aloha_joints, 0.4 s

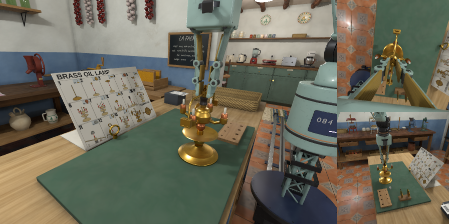R joints 33 37 96 0 47 -33, 706 -433 249, 0 0 -100, 1 -100 0, 21. Torso joints 162. Camera 1180 -260 355, -79 -50 -35, -55 84 3
[0.569, 0.653, 1.676, -0.001, 0.812, -0.576, 0.12, 0.162]

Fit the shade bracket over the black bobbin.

[0.569, 0.655, 1.678, -0.001, 0.808, -0.576, 0.07, 0.162]
